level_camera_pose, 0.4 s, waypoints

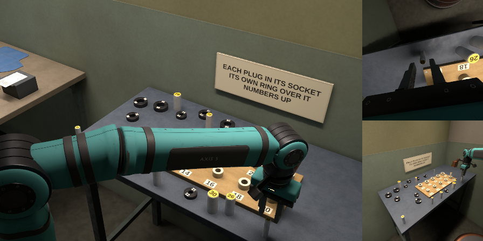R 228 757 657, 0 100 0, -83 0 56, 32. Camera 830, 0 58 82, 100 0 0
R557689414500600500417500556032

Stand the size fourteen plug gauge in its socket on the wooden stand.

R557699414500600500417500556027
